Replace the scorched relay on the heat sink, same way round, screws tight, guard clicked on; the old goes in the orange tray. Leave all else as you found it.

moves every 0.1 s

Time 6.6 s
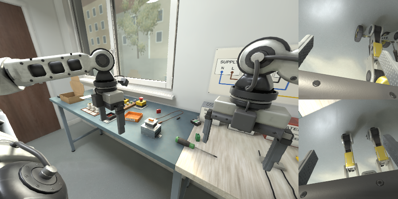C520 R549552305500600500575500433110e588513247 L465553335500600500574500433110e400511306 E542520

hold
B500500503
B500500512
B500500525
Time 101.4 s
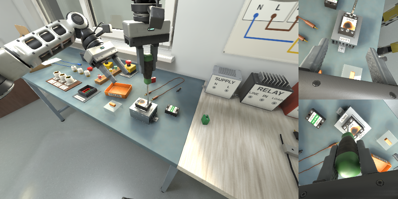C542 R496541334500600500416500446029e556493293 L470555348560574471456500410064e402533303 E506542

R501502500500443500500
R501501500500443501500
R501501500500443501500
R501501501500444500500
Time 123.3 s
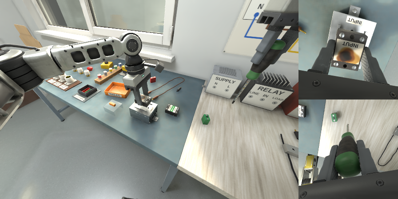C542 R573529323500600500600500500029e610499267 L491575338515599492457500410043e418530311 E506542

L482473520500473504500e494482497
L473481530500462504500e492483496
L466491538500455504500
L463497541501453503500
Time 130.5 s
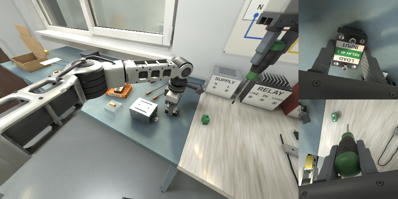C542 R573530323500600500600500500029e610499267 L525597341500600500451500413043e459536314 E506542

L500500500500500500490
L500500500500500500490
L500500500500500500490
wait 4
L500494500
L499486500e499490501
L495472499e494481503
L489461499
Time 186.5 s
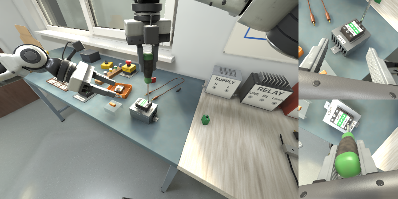C542 R497541335500600500596500528029e556503299 L466560335578559520525500403064e375535270 E506542

hold
R500503500
hold
hold
R500503500500524500500
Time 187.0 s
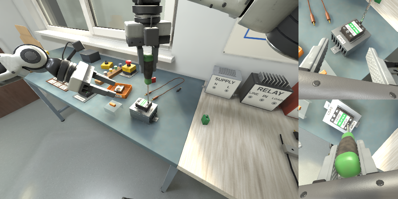C542 R497541335500600500596500527029e557504299 L466560335578559520525500403064e375535270 E506542

R501503500500548500500
R501503500500559500500
R500503500500560500500e502491495
R500503499500560500500
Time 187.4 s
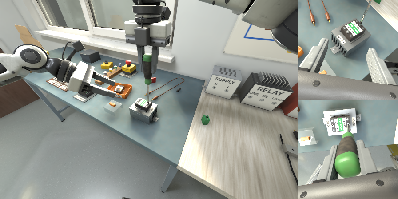C542 R497541335500600500588500453029e557501298 L466560335578559520525500403064e375535270 E506542

R500503499500560500500
R499503499500561500500
R499503499500561501500
R499503499500560501500
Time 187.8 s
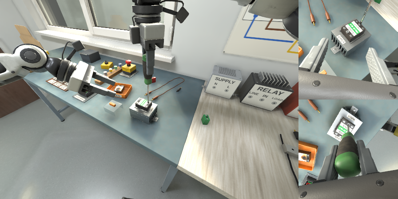C542 R497541334501600500520500402029e557498296 L466560335578559520525500403064e375535270 E506542

R499503500500560501500
R498503500500560501500e498490495
R498503500500560500500
R498503500500560500500
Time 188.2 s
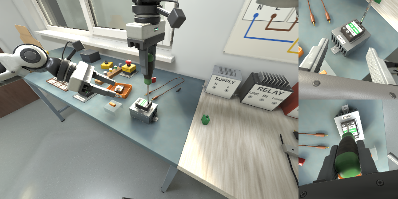C542 R497541334501600500438500422029e556494294 L466560335578559520525500403064e375535270 E506542

R498503500500561501500
R498503501501561501500
R498503501501560500500e494488493
R498503502500560500500
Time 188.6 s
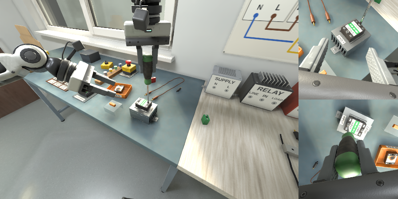C542 R496541334500600500400500498029e554490291 L466560335578559520525500403064e375535270 E506542

R498503502501560500500
R499503501501560500500
R499503502501560500500
R499503502501560500500e492489491
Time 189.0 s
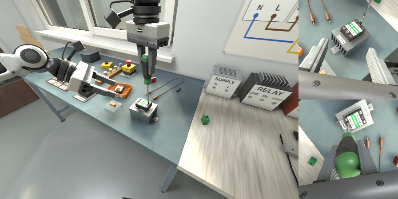C542 R496541334500600499434501575029e552486289 L466560335578559520525500403064e375535270 E506542

R500502502501557500500
R500498501501536500500
R500494501501510500500
R500494501500479500500
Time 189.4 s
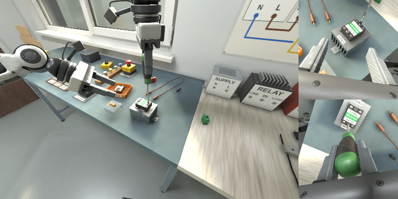C542 R496540334500600500480500598029e549483286 L466560335578559520525500403064e375535270 E506542

R500497499500455501500
R500500499500443501500
R500500499500441500500
R500500499500441500500
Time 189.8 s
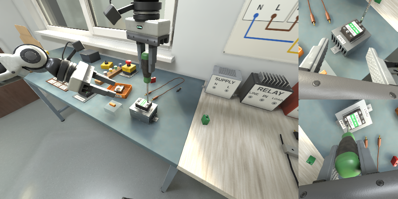C542 R496540334500600500418500558029e552486289 L466560335578559520525500403064e375535270 E506542

R500500499500441500500e505508505
R501500499500441500500
R501499500500441500500
R501500500500441500500
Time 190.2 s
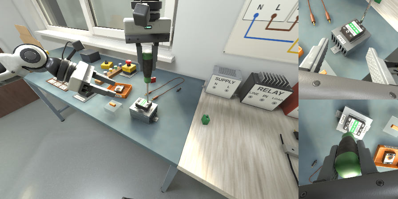C542 R496539334500600500403500474029e555490292 L466560335578559520525500403064e375535270 E506542

R501500500500440500500
R501500500500440500500
R501500500500441500500e503507504
R501500500500441500500
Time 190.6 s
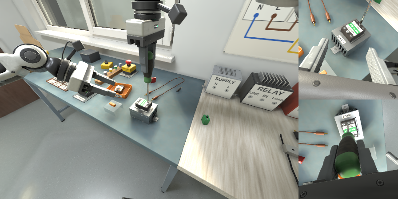C542 R497540334500600500458500409029e556494294 L466560335578559520525500403064e375535270 E506542

R500500500500441500500
R500500501500441500500
R501500501500441500500
R501500501500440500500
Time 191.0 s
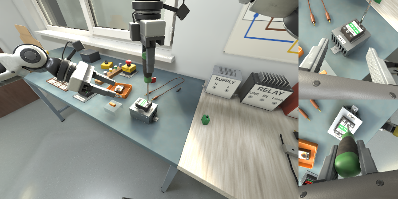C542 R497540334500600500542500409029e557498296 L466560335578559520525500403064e375535270 E506542

R500500501500440500500
R499500501500441500500e499505502
R499500501500441500500
R499499501500441500500
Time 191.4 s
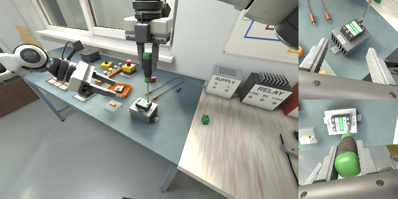C542 R497539335500600500597500475029e557501298 L466560335578559520525500403064e375535270 E506542

R499500501500445500500
R500501500500465499500
R500503500500486499500
R500505499
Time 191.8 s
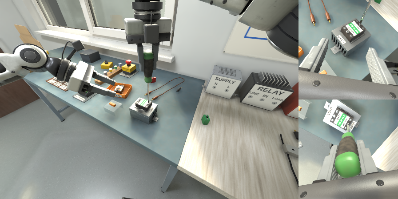C542 R497540335500600500596500528029e556503298 L466559335578559520525500403064e375535270 E506542

R500507500
hold
hold
hold
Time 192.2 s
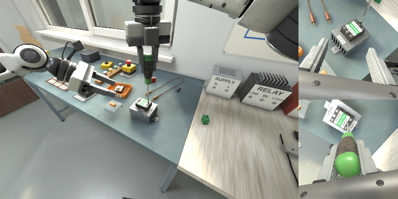C542 R497541335500600500596500528029e557504299 L466560335578559520525500403064e375535270 E506542

R500503500500525500500
R501502500500549500500
R501502499500559500500
R500502499500560500500e502491496
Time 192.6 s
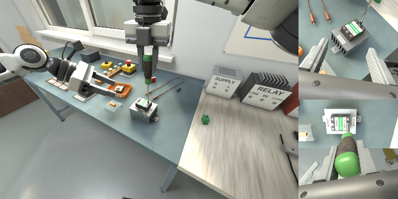C542 R497541334500600500593500462029e557502298 L466560335578559520525500403064e375535270 E506542

R500503499500560500500
R500503499500560500500
R499503499500560500500
R499503499500560501500
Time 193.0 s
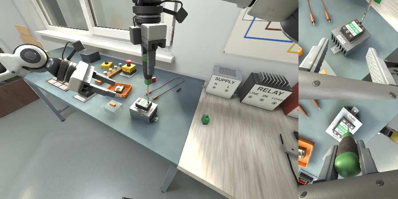C542 R497541334501600500530500405029e557499297 L466560335578559520525500403064e375535270 E506542

R499503499500560501500
R499503500500560501500e499490495
R498503500500560501500
R498503500500560500500
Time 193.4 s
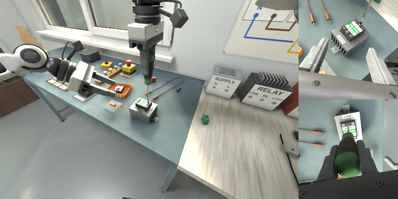C542 R497541334501600500446500416029e557495295 L466560335578559520525500403064e375535270 E506542

R497503500500560500500
R498503501500560501500
R498503501500560501500
R498503501501560501500e496489493
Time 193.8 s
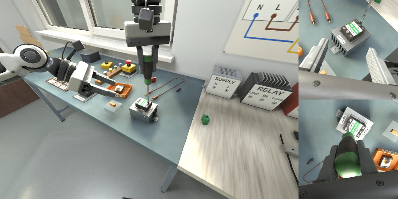C542 R496541334500600499401500487029e555491293 L466559335578559520525500403064e375535270 E506542

R498503501501560500500
R498503501501560500500
R498503502500560501500
R499503502501560501500
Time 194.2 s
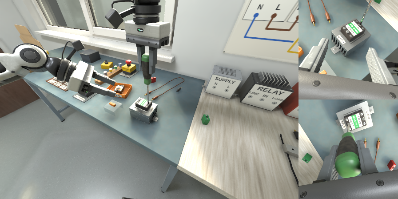C542 R496541334500600499427501568029e552487290 L466559335578559520525500403064e375535270 E506542

R499503502501560500500e492488491
R499502502501556500500
R500498502500536500500
R500494501500510501500
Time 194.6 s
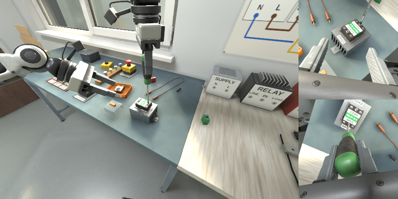C542 R496541334500600499481501598029e549483286 L466560335578559520525500403064e375535270 E506542

R500494500501479501500
R500497499501454500500
R499500499500443500500
R500500500500441500500
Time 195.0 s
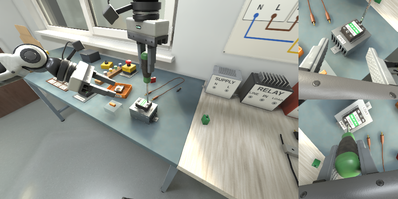C542 R496540334500600500425500566029e552486288 L466560335578559520525500403064e375535270 E506542

R501500499500441500500
R500500499500441500500
R500500499500441500500e504508505
R501500499500441500500
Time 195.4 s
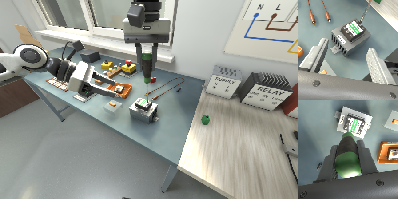C542 R496540334500600500401500485029e554490291 L466560335578559520525500403064e375535270 E506542

R501499499500441500500
R501500500500441500500
R501500500500441500500
R501500500500440500500
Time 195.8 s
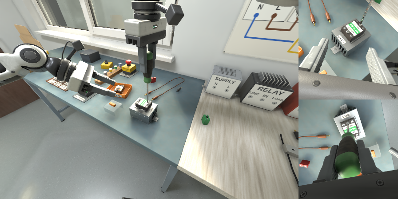C542 R497540334500600500448500415029e556494294 L466559335578559520525500403064e375535270 E506542

R501500500500440500500e502507504
R501500501500441500500
R501500501500441500500
R500500501500441500500
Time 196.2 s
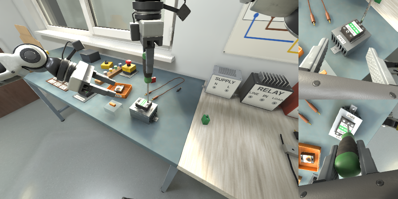C542 R497540334500600500533500405029e557498296 L466560335578559520525500403064e375535270 E506542

R500500501500441500500
R500499501500441500500
R500500501500440500500
R499500501500440500500
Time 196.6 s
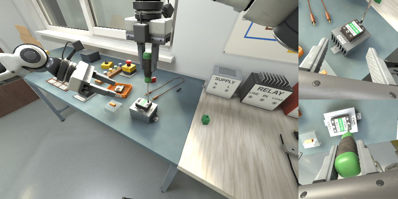C542 R497540335500600500594500465029e557501298 L466560335578559520525500403064e375535270 E506542

R499500501500441500500e498504502
R499500500500445500500
R500501500500465500500
R500503500500487500500
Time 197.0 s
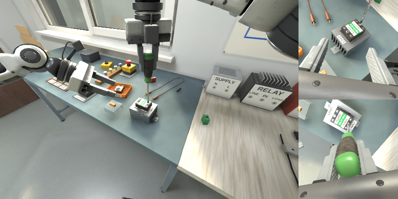C542 R497540335500600500596500527029e557503299 L466560335578559520525500403064e375535270 E506542

R500505500
R500506500
R500504500500500500500
hold
hold
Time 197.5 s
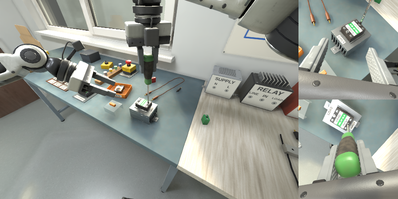C542 R497541335500600500596500527029e557504299 L466560335578559520525500403064e375535270 E506542

R500503500500523500500
R500502500500547500500
R500502500500557500500
R500502500500558500500
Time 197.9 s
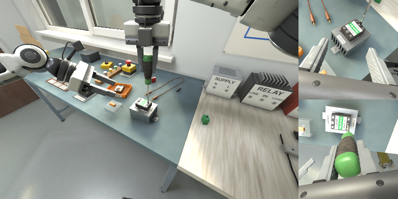C542 R497541335500600500597500475029e557503298 L466560335578559520525500403064e375535270 E506542

R500502499500559500500e502492496
R500502499500559501500
R500502499500559501500
R499502499500558500500
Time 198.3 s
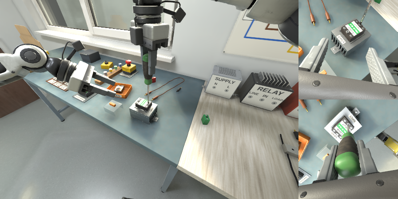C542 R497541334500600500544500410029e557499297 L466560335578559520525500403064e375535270 E506542

R498502499500558500500
R498502499500559500500e499490495
R498502500500559501500
R498502500500559501500
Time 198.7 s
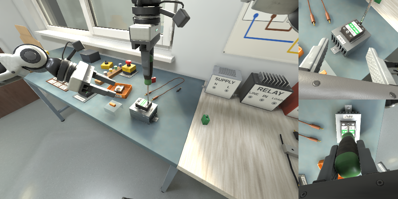C542 R497542334501600500463500407029e556496295 L466560335578559520525500403064e375535270 E506542

R498502500500559501500
R498502500500560501500
R498502501501561501500
R498502501501557501500e496489493
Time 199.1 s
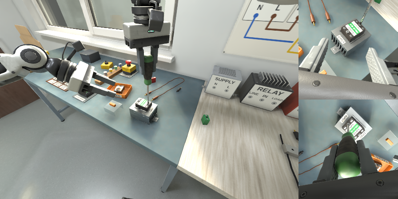C542 R497542334501600500406501466029e555492293 L466560335578559520525500403064e375535270 E506542

R498502501500537501500
R498502501500517501500
hold
hold
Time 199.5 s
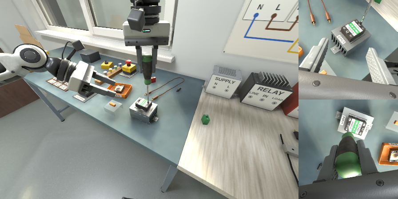C542 R496541334501600500400501495029e554490292 L466559335578559520525500403064e375535270 E506542

R499502501500528501500
R499502501500548501500
R499502501500538501500
hold
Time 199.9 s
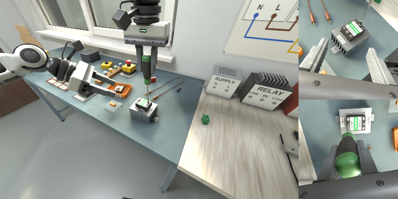C542 R496541334501600500406501535029e553489291 L466559335578559520525500403064e375535270 E506542

R499502501500507501500
hold
hold
R499501500500499501500 L498503502501502504472
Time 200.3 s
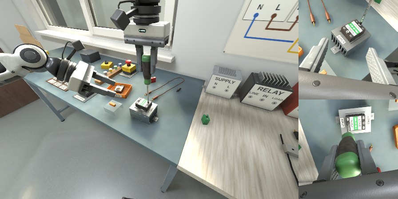C542 R496541334501600500407501537029e553488291 L466559335578559520525500403064e375535270 E506542

R499499500500494501500 L496506504503505510500
R499494500500494501500 L493510506505510518500
R499490500 L490513509507513525500
R500487500 L488515511507516529500
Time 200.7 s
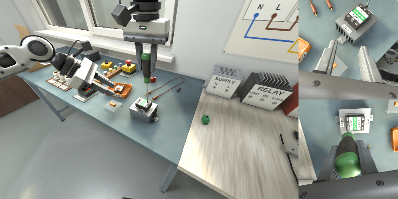C542 R496539334500600500405500531029e553488290 L463563337564575515510511401036e378534277 E506542

R502486500 L486515511506518530500
R510484500 L485514511504520530500e523490532
R520482499500501500500 L485514511502520529500e525489532
R536486498500502500500 L486513511500520528500e527490529
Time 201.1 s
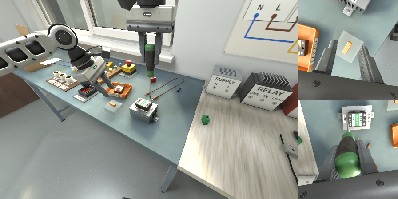C542 R500533334500600500405500532029e556486289 L457570342530595507476514404036e388531291 E506542

R548493497500502500500 L487511510498519525500e526491525
R554497496500503500500 L490508507498515519500
R555498496500503500500 L494505504498510512500
R555498496500503499500e541499483 L497502502499505506500
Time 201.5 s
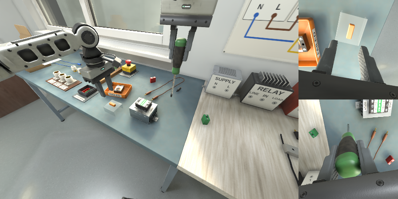C542 R522530332499600500406499535029e575484284 L452573345502600500452501412036e397528299 E506542

R555498496500503499500e538500482
R553498496500503500500e535503482
R549499497499503500500
R537499498
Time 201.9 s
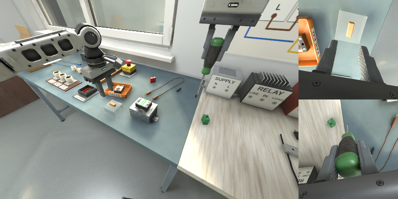C542 R545530331499600500408499539029e590486276 L452573346500600500451500413036e397528299 E506542

R524499499500501499500
R511499499
hold
hold
